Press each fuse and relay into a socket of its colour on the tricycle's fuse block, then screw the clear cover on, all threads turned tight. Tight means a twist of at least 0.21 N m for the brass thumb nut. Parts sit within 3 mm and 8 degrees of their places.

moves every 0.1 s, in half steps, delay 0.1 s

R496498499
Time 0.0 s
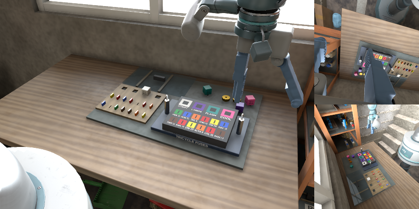C537 R541574360500600500411500545090e476449325

hold
R492496500 B500497500
R487496503 B501494500
R483498505 B501492500
R478498506 B502490500
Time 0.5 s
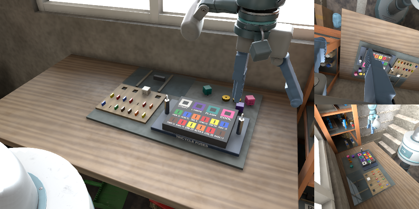C537 R541574360500600500411500545090e476449324

R474496507 B502488500
R472496508 B502486500
R470498508 B502485500
R470498508 B502484501
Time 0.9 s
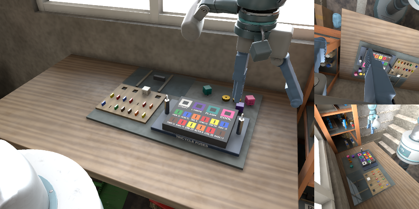C537 R541573360500600500411500545090e479447323

R469498510 B502484501
R469498510 B502484500
R470496508 B502485500
R472496506 B502486500
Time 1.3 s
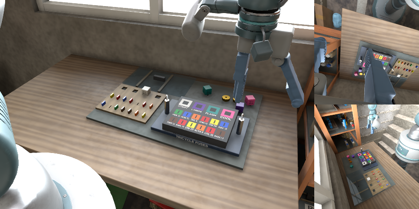C537 R542574360500600500411500545090e481446321

R476496507 B501488500
R480498506 B501491500
R485498503 B501493500
R487498501
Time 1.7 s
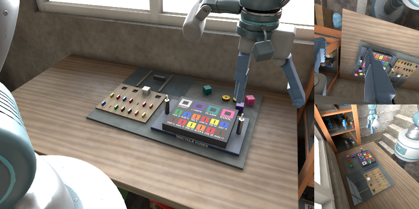C537 R542573360500600500410500545090e483445319

B500498500
hold
hold
hold
